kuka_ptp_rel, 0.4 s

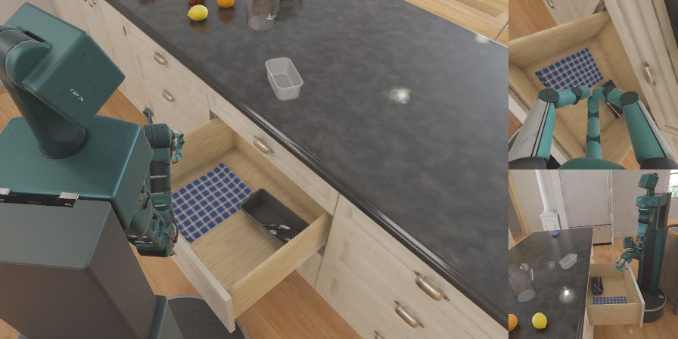R joints -1 9 139 25 -107 105, 478 10 390, 54 -26 -80, -24 -96 15, 3, tips 0 -15 149, 6 4 149, -7 4 149. Torso joints 540. Camera -338 -303 1295, 64 6 -77, 9 -100 -1

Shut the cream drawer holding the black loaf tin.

PTP_REL {A1 -21.99, A2 -10.09, A3 0.07, A4 -15.17, A5 -0.44, A6 -2.24}
GRIP(8.2)
SET_thumb({thumb_x 0.0, thumb_y 1.2, thumb_z -0.8})
SET_index({index_x -0.1, index_y 0.3, index_z -0.7})
SET_middle({middle_x 0.2, middle_y 0.3, middle_z -0.5})
